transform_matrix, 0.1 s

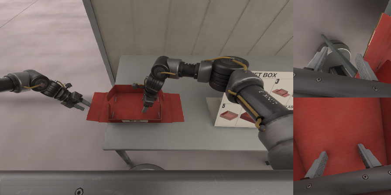R 511 14 817, 0 26 -97, 100 0 0, 72. L 510 364 792, 0 -50 -86, -1 -86 50, 65. Base. Head 0 55. Camera 120 0 1447, 58 0 -82, 0 -100 0
right matrix: 0.004 1.000 0.002 0.511 0.965 -0.004 0.260 0.014 0.261 0.001 -0.965 0.817; gripper: 0.072
left matrix: 1.000 -0.010 0.000 0.510 -0.008 -0.865 -0.502 0.364 0.005 0.502 -0.865 0.792; gripper: 0.065
base: 0.000 0.000 0.000
head: -0.001 0.959

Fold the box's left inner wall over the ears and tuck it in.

right matrix: 0.003 1.000 0.002 0.510 0.965 -0.003 0.261 0.014 0.261 0.001 -0.965 0.809
left matrix: 1.000 -0.010 -0.001 0.511 -0.009 -0.864 -0.503 0.355 0.004 0.503 -0.864 0.818; gripper: 0.066
